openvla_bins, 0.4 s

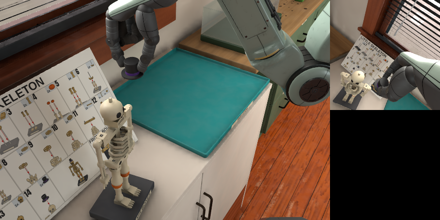R -65 -97 658, -5 84 54, -91 -27 33, 13, tips 20 34 149, 21 78 150, 8 54 75, -13 51 67. Camera 694, 0 -78 -63

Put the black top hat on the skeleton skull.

116 142 106 127 139 136 0 128 128 128 128 128 128 128 128 128 128 128 128
